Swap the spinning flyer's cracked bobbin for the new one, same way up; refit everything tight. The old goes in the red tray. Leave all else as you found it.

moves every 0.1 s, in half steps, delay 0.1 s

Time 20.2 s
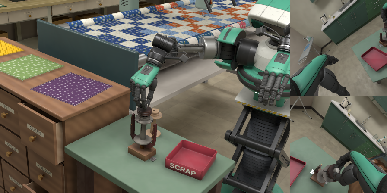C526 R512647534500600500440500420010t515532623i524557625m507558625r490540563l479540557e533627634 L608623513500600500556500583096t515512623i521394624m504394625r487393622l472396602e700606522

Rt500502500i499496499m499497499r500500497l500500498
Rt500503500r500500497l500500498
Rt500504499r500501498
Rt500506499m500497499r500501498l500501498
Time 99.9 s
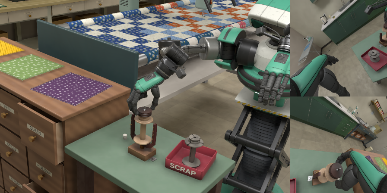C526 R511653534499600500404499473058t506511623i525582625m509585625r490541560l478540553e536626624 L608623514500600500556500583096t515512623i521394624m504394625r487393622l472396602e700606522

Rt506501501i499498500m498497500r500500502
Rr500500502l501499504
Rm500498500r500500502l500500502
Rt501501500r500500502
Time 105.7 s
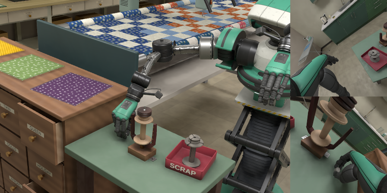C526 R495691559500600500441500419009t516535625i524559626m506560626r490541559l478540553e531638661 L608623514500600500556500583096t515512623i521394624m504394625r487393622l472396602e700606522

R503400495r499501498
R507390493
R510390488
R513392481t500509497r500501499e497470472
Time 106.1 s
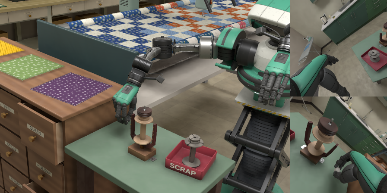C526 R496672558500600500441500419009t516535625i524558626m506560626r490542557l478541552e530634659 L608623514500600500556500583096t515512623i521394624m504394625r487393622l472396602e700606522

R519396472m500494497e497466462
R525400463500500500500t500510497
R535414451l500501499
R545430436
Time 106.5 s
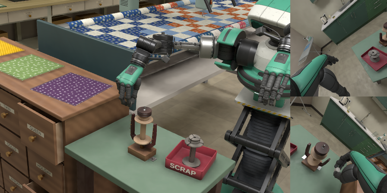C526 R500651551500600500441500419009t516535625i524558626m507560625r490543556l478541552e530627649 L608623514500600500556500583096t515512623i521394624m504394625r487393622l472396602e700606522

R550452429
R546474432
R535490449
R522498467
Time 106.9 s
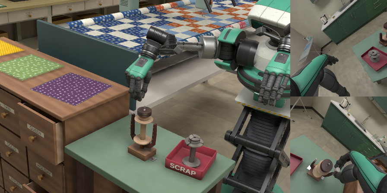C526 R509643538500600500441501419009t516535625i524558626m507560625r490543556l478542551e532625636 L608623513500600500556500583096t515512623i521394624m504394625r487393622l472396602e700606522

R511498484
R507500493
hold
R502500498
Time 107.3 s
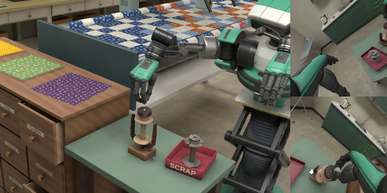C526 R511642535500600500441500419009t516535625i524558626m507560625r490543556l478542551e533624634 L608623514500600500556500583096t515512623i521394624m504394625r487393622l472396602e700606522

hold
hold
hold
R502508502498502500500
R504516499
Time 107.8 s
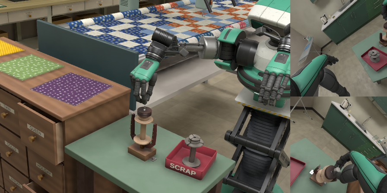C526 R511643534500600500441500419009t516535625i524558626m507560625r490543556l478542551e533625634 L608623514500600500556500583096t515512623i521394624m504394625r487393622l472396602e700606522

R502520500
R500518500
R500518500
R500516500
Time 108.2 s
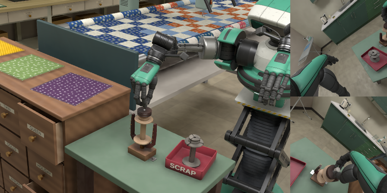C526 R512646534500600499440500420009t516535625i524558626m507560625r490543556l478542551e532627635 L608623513500600500556500583096t515512623i521394624m504394625r487393622l472396602e700606522

R500510500
hold
hold
R500502500t499507498i500497499m499496499
R500500500t500502500i500499500m500499500
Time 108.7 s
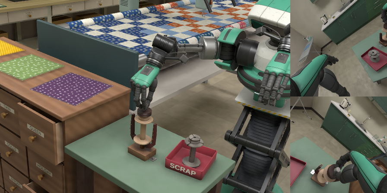C526 R512648534500600499440499420008t516535625i524558626m507560625r490543556l478542551e532627635 L608623514500600500556500583096t515512623i521394624m504394625r487393622l472396602e700606522

Rt500499500i500501500m500501500
Rt500499500i500502500m501501500
R500500502t500498500i500502500m500502500
Rt500498500i500503500m500503500
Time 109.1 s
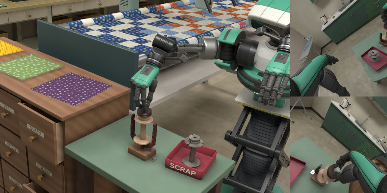C526 R512648534500600499440499420012t516533625i524559626m507561625r490543556l478542551e532627635 L608623514500600500556500583096t515512623i521394624m504394625r487393622l472396602e700606522

Rt500495500i500505500m500506500r500499501l500499501
Rm500505500r500500503l501498504
Rt499497499m500502500r500499504l500499503
Rm500499500r500499503l501498506
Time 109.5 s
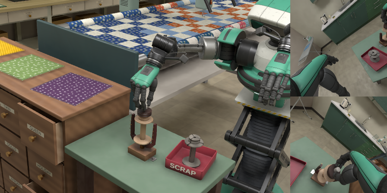C526 R512648534500600499440500420021t516529625i524564625m507566625r490542558l478541553e532627635 L608623514500600500556500583096t515512623i521394624m504394625r487393622l472396602e700606522

R500490500t499496500i500504500m500502500r500497504l500500503
R500474500t500496500r500498504l500500503
R500464500l500500502
R500466500r500500502e503480495
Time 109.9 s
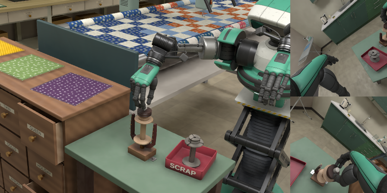C526 R512645534500600499440500420027t515526624i524568626m507568625r490540563l478540557e532625634 L608623514500600500556500583096t515512623i521394624m504394625r487393622l472396602e700606522

R500476500r500500502
Rr500500502l501500501
hold
hold
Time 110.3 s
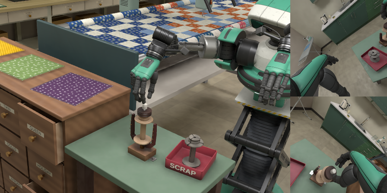C526 R512641534500600499440500420028t515525624i524568626m507568625r490540566l479540559e533623634 L608623514500600500556500583096t515512623i521394624m504394625r487393622l472396602e700606522

Rl500499501
Ri500501500
Rt515505500i501513501m500505502r500500502
Rt539523493i502538496m500524504r500500516l500499506
Rt550543478i503561482m499558496r496526548l496508530
Rt538558462i502558474m498571482r493577547l487543544
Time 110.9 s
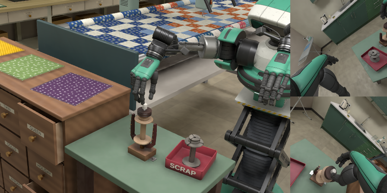C526 R512641534500600499440500420036t541536623i526592625m507582629r490539575l479538563e533623634 L608623514500600500556500583096t515512623i521394624m504394625r487393622l472396602e700606522

Rt505561455i500538476m498558475r493599519l481574526
Rt489542467m498528482r496578490l481572500
Rt488520485i500507493m499510491r499535482l494547482
Rt492505498m499505494r500510491l500515490
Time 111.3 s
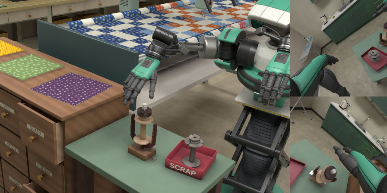C526 R512641534500600499440500420029t561601575i526641599m505649607r483635606l459611596e533623634 L608623514500600500556500583096t515512623i521394624m504394625r487393622l472396602e700606522

Rt496501500r500507493l502507493
R500506498497500505500t497501500m500503497
R499516494489500508500
R498530490482500514500
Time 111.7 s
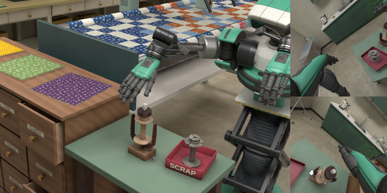C526 R512642534498600498440497420030t555604575i527644597m504654602r483644598l460622586e532625635 L608623513500600500556500583096t515512623i521394624m504394625r487393622l472396602e700606522

R496538489475500519500
R495542485472500522500
R493544485470500522500
R493542485472500522500
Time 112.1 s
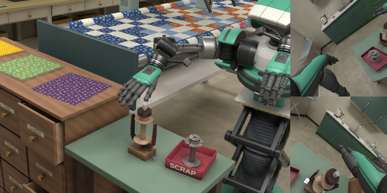C526 R510649530486597481442476422030t556604574i527644597m504654602r483644598l460623585e531631643 L608623514500600500556500583096t515512623i521394624m504394625r487393622l472396602e700606522

R493538487474500521500
R494530489479500516500
R497526493484500511500
R497530496491500506500
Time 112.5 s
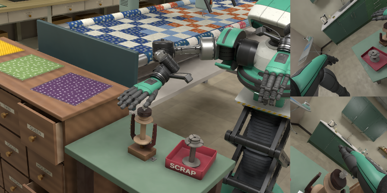C526 R509656527474590465447456428030t556604574i527644597m504654602r483644598l460623585e531636647 L608623514500600500556500583096t515512623i521394624m504394625r487393622l472396602e700606522

R500536500496500503500
R502534500
R502528500
R500522500e500500502
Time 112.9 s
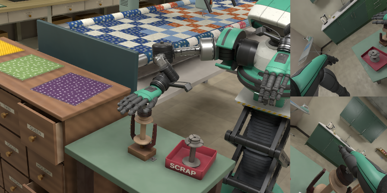C526 R509663527472588463447453429030t556604574i527644597m504654602r483644598l460623585e531639648 L608623514500600500556500583096t515512623i521394624m504394625r487393622l472396602e700606522

R500522502
R500520502
R500528502
R498534500
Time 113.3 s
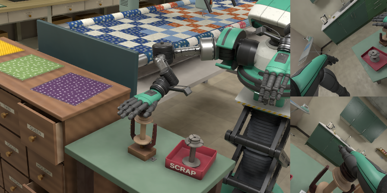C526 R509665527472588462448453429030t556604574i527644597m504654602r483644598l460623585e531639648 L609623514500600500556500583096t515512623i521394624m504394625r487393622l472396602e700606522

R498538500
hold
R498538502
hold
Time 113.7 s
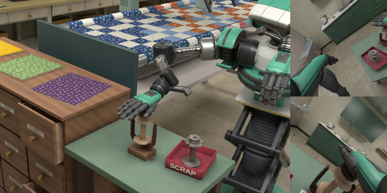C526 R509666527472589463448454429030t556604574i527644597m504654602r483644598l460623585e531639648 L609623514500600500556500583096t515512623i521394624m504394625r487393622l472396602e700606522

hold
R498516500
R498494502
R501456504
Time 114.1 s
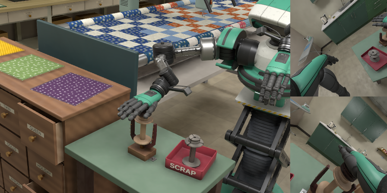C526 R509666527473589464447455428030t556604574i527644597m504654602r483644598l460623585e531639648 L609623514500600500556500583096t515512623i521394624m504394625r487393622l472396602e700606522

R504420509
R516414521
R524440532e497476525
R524472530e499484525
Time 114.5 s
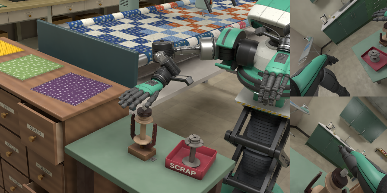C526 R511653530472588463447453429030t556604574i527644597m504654602r483644598l460623585e530635651 L608623514500600500556500583096t515512623i521394624m504394625r487393622l472396602e700606522

R517492523e500492520
R511502514
hold
hold
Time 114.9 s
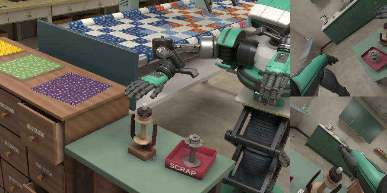C526 R514651534472588463447453429030t556604574i527644597m504654602r483644598l460623585e530634654 L608623514500600500556500583096t515512623i521394624m504394625r487393622l472396602e700606522

hold
hold
R508490511
R517480523
R530464541
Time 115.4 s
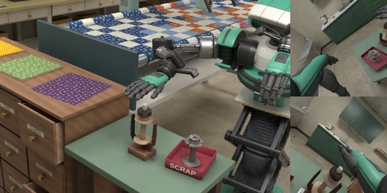C526 R515649535472588463447453429030t556604574i527644597m504654602r483644598l460623585e530633655 L608623513500600500556500583096t515512623i521394624m504394625r487393622l472396602e700606522

R538454552
R544446561
R544448561
R541454553
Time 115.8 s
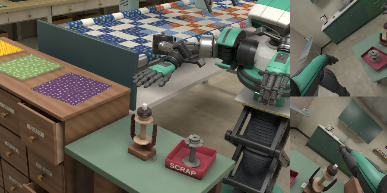C526 R522640546472588462447453429030t556604574i527644597m504654602r483644598l460623585e531630664 L608623514500600500556500583096t515512623i521394624m504394625r487393622l472396602e700606522

R533464543
R522474530
R514484520
R508492509
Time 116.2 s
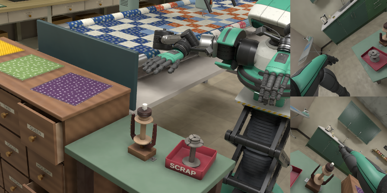C526 R528634554472588462447453429030t556604574i527644597m504654602r483644598l460623585e532628668 L608623514500600500556500583096t515512623i521394624m504394625r487393622l472396602e700606522

hold
hold
hold
Rt503498501i500498502m500499500
Rt519481511i498490510m500493506r500498502
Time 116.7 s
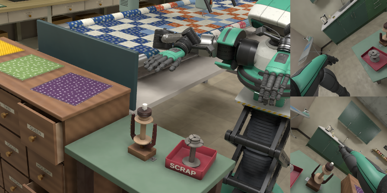C526 R529633554472588463447453429030t556603575i527643597m504653602r483644598l460623585e532628668 L608623514500600500556500583096t515512623i521394624m504394625r487393622l472396602e700606522

Rt521453530i496477520m500483514r502489510l502497504
Rt501424544i495469523m500471519r503479517l504494507
Rt457408541i496476516m500462517r504475518l508488512
Rt441426523i498482509m500470510r503474514l509487512
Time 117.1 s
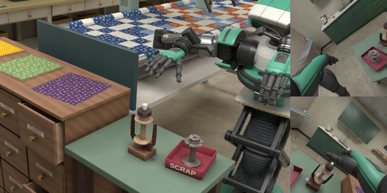C526 R529633554472588463447453429070t565534618i522615620m504624622r485626613l465617592e532628668 L608623514500600500556500583096t515512623i521394624m504394625r487393622l472396602e700606522

Rt456458507m500482504l507490509
Rt481479497r501489504l503495504
Rt491492497l502496503
hold
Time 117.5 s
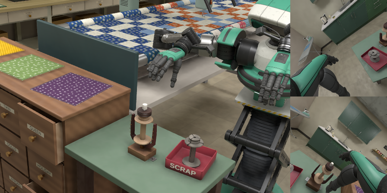C526 R529633554472588463447453429096t520489624i521606624m504607625r487608621l471605602e532628668 L608623514500600500556500583096t515512623i521394624m504394625r487393622l472396602e700606522

hold
Rt498500500
hold
hold
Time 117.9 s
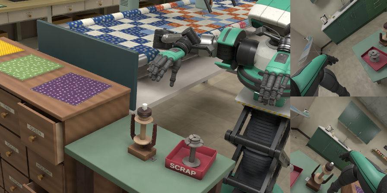C526 R529633554472588463447453429096t515488623i521606624m504607626r487607622l472605602e532628668 L608623514500600500556500583096t515512623i521394624m504394625r487393622l472396602e700606522

hold
hold
hold
hold
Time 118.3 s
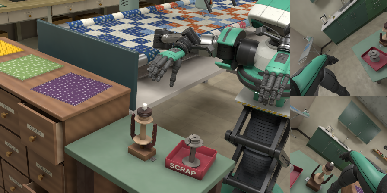C526 R529633554472588463447453429096t515488623i521606624m504607626r487607622l472605602e532628668 L608623514500600500556500583096t515512623i521394624m504394625r487393622l472396602e700606522

hold
hold
hold
hold
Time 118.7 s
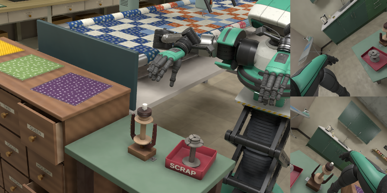C526 R529633554472588463447453429096t515488623i521606624m504607626r487607622l472605602e532628668 L608623514500600500556500583096t515512623i521394624m504394625r487393622l472396602e700606522

done
